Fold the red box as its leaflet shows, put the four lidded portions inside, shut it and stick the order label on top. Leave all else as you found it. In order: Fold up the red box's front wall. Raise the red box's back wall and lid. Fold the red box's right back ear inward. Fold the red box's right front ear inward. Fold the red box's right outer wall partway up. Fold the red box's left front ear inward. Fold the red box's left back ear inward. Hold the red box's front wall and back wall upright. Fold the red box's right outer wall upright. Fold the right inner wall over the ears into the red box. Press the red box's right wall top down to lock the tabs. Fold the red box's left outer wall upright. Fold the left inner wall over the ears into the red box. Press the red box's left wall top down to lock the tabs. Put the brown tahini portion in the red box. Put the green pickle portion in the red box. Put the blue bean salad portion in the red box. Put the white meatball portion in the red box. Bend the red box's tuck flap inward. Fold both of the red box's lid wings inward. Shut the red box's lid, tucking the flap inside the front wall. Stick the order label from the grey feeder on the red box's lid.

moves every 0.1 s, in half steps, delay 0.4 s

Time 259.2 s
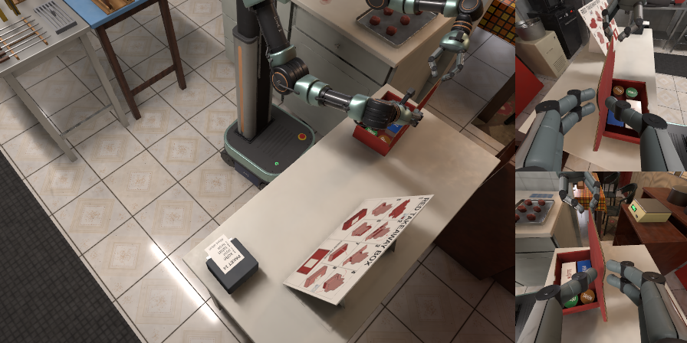C561 R625738430567556549563491423010t500487643i512514645m488514645e528724455 L657738469463556426414510550012t500514643i512484645m488485645e618724561

Rt500504500i500497500m500497500 Lt500500502i500501502m500501502
Ri500495500m500495500 Li500503501m500504501
Lt500496500i500505500m500505500
Rt500504500i500495500m500495500 Lt500495500i500506500m500506500
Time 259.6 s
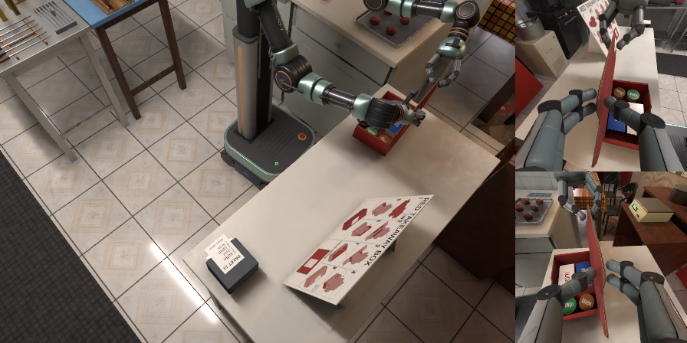C561 R628741433567556549563491423015t500483645i512516646m488516646e531724457 L656741466463556426414510550010t500513644i512486645m488486645e616724558

Rt500504500i500495500m500495500 Lt500495500i500506500m500506500
Rt500504500i500495500m500495500 Lt500495500i500505500m500506500
Rt500504500i500495500m500495500 Lt500495500i500506500m500506500
Rt500501500i500499500m500499500 Lt500494497i500505497m500506497
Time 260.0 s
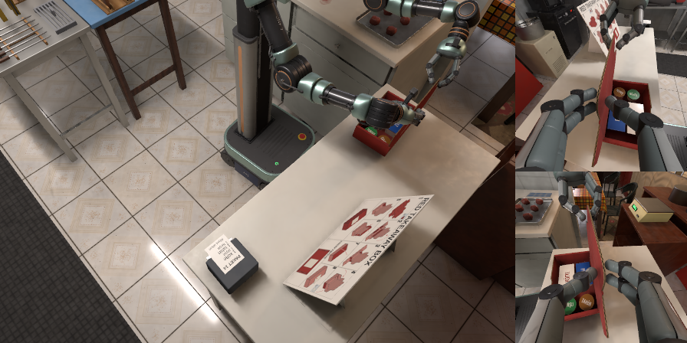C561 R628741433567556549563490423009t500487645i512513647m488512646e531724457 L656741466463556426414510550009t500514645i512487647m488487647e616724558

Rt500512493i500491495m500490495 Lt500482490i500515493m500515492
Rt500524485i500481489m500481489 L497498501t500471480i500523486m500524485
Rt500531478i500475485m500475485 Lt500469478i500525485m500526484
Rt500530480 Lt500469479i500526485
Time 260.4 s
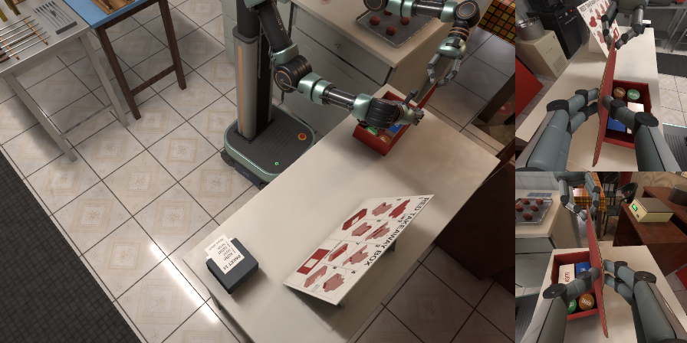C561 R628740433567556549563490423000t500490646i512508647m488508647e531724457 L656740466463556426414510550000t500509646i512492648m488492648e616724558

Lm500526485
hold
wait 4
R490498508486488489500 L490498508492510486500
R483500516472478480500 L483500513484522469500
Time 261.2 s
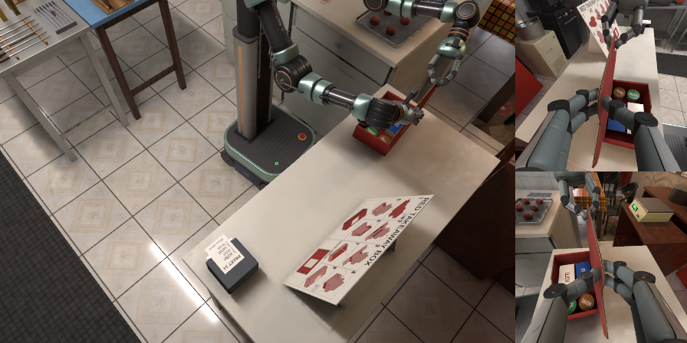C561 R628741433567556549564491423000t500493644i512506646m488506646e531724457 L656741466463556426414510550000t500507644i512494646m488494646e616724558

R478502520464472475500 L478502517481530462500
R480504521465472476500 L476504516481530462500
R484508518465470476500 L480506513481528462500
R485510517465470476500 L481508512482528461500
R488512516464470475500 L482512510482530461500
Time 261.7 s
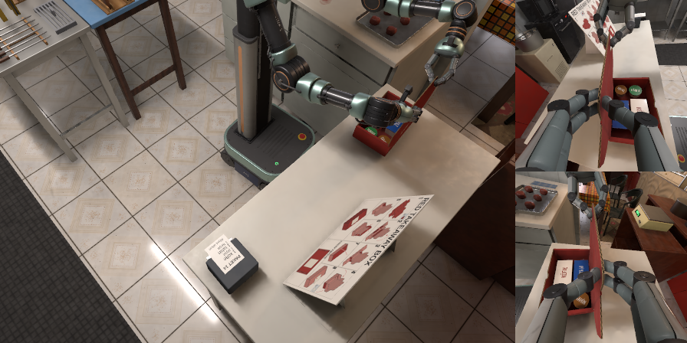C561 R626741435567556548569475432000t500493644i512507646m488506646e529725458 L654741467464556425422525557000t500507644i512493646m488494646e614725559

R489516514464470475500i500473485m500479488 L483516508482530461500i500528484m500523487
R489518514465470476500 L483518508481530462500
R489520514465470476500 L483520508482530461500
R491520511464470478500 L487520506484530462500
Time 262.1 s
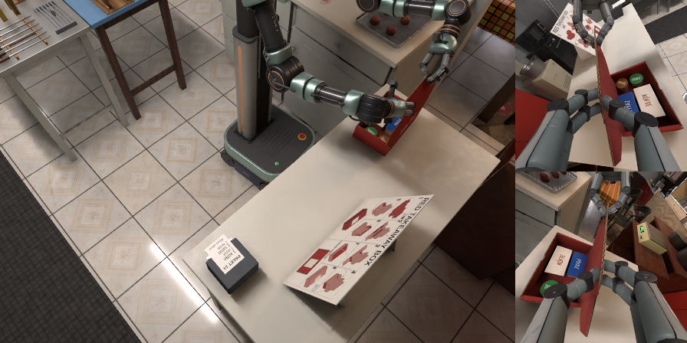C561 R623742438568556548574448456000t500493644i512508646m488504645e525728460 L650742470464556425445552565000t500508645i512492646m488496646e611728562

R495520508464470478500 L491520504482530461500
R497520508464470478500 L492522502482530461500t500467477i500527485m500521488
R499522506464468478500t500532478m500480489 L493522500484532462500
R499522506464468478500 L493522500484532462500
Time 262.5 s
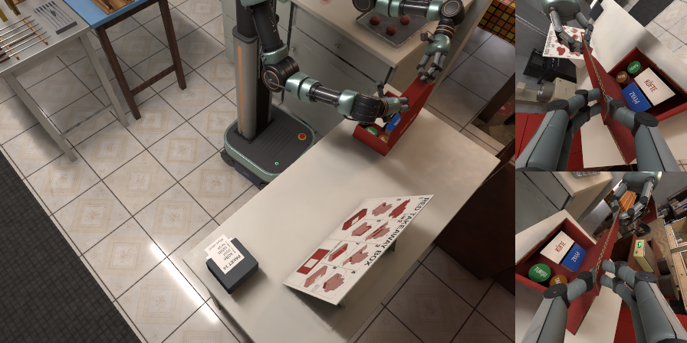C561 R620744440568555548568428487000t500491645i512508645m488504645e522731462 L647744473464555425475572565000t500509645i512493646m488496645e609731565

R499520506464468478500 L496522500484532462500
R499522506463466480500m500480491 L494522501485532460500t500465476m500521490
R499522506461466480500 L494522501488534459500
R500520504461468480500 L496520500489534458500
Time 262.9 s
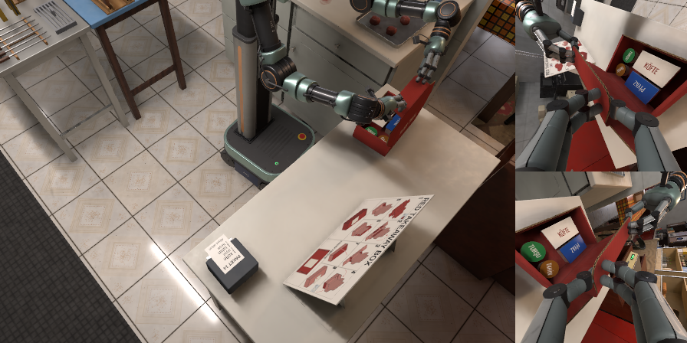C561 R619747441569555547553417519000t500490646i512508646m488505644e520732464 L646747473464554424509583555000t500510646i512492647m488496645e607732567

R501518503459466482500 L497518498490534456500
R502518501459466482500t500535476m500480491 L499518497488534455500
R503516499459468482500 L500514496490532456500
R506514499457468483500 L500512496489532453500
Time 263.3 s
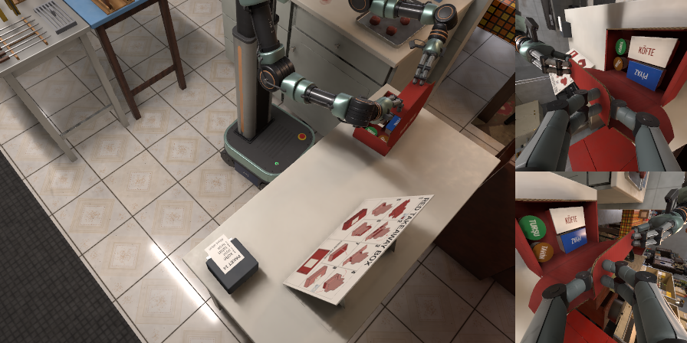C561 R618750442570553548531417547001t500489646i512509646m488506644e519733465 L645750474464552423540583538001t500511646i512491647m488494645e606733568

R504510500458470484500 L500510496490530456500
R502506501470482491500 L499504497497518470500
R501500503484492499500 L498500499503508483500
hold
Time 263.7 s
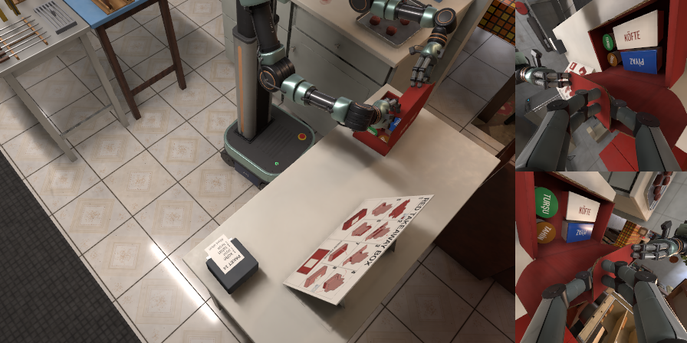C561 R619753441569552549504428570002t500489646i512508646m488507644e519733465 L646753473463552423567572516002t500512646i512492647m488493645e606733568

R501498503
hold
Ri500475486m500480492
R501498503496502507500t500528483i500480490m500485494 L497498498508498495500t500471483i500521489m500517493
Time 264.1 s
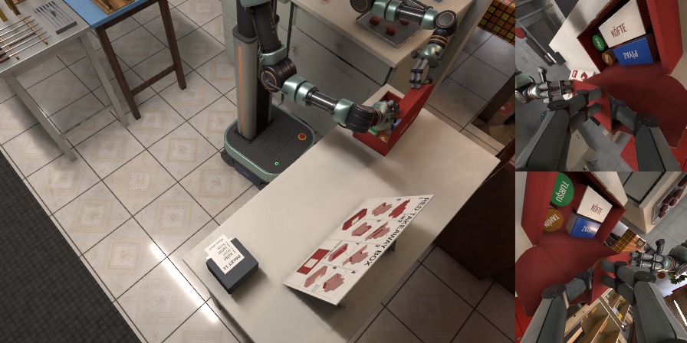C561 R619754441569553550490438578001t500489646i512507646m488507644e520732465 L646754473462552424578562503001t500511646i512493647m488493645e606732567

R499494502503510514500t500510495i500493497m500495498 L498494499513490506500t500489495i500507497m500506498
R500490500513518520500t500499500i500501500m500501500 L498490499518482516500t500501500i500499500m500499500
R502488501520522524500t500498500i500502500m500502500 L498488499521478523500t500502500i500498500m500498500
R500488500521522523500t500498499i500504500m500503500 L500488500520478524500t500502499i500496500m500497500
R500490500523522519500t500497499i500505500m500504500 L502490501518478528500t500502499i500495500m500495500
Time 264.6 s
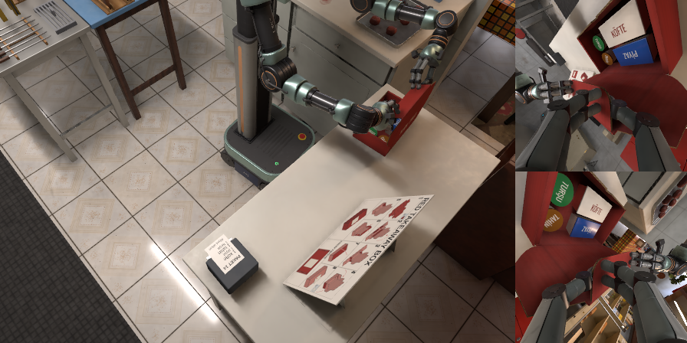C561 R619754441568553550491438578001t500489646i512507646m488507644e520732464 L646754473462552424578563504001t500512646i512493647m488493645e607732567

R499490497525522520500t500493499i500510500m500510501 L502490501515478528500t500507499i500488500m500489501
R499490497525522520500t500494500i500511501m500510502 L502490501515478528500i500488500m500490501
R498490499526522519500t500497500i500510501 L502490501515478528500t500502500i500491500m500495501
R497490498526522519500t500499500i500508501 L502488504515478528500t500501500i500494500m500497500
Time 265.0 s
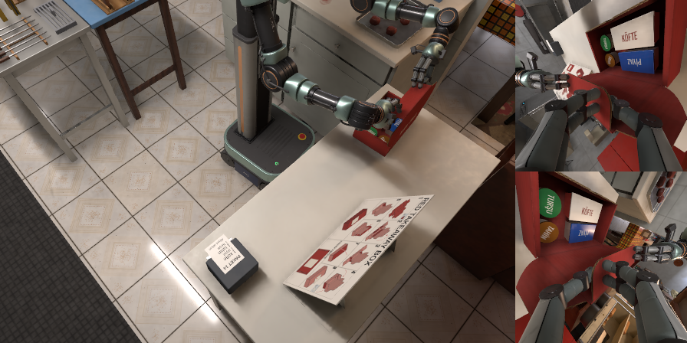C561 R619752441567556549513427567007t500485646i512510646m488509644e521732464 L646752473463555425563574523008t500515646i512490646m488491646e607732566

R494488494526522519500 L506488509514478527500i500499500
R484486481526522519500 L517488522514478527500i500502500
R474488470526522519500i500500501 L527490533514478530500
R470490465525524520500i500496500 L530490535515478528500i500504500
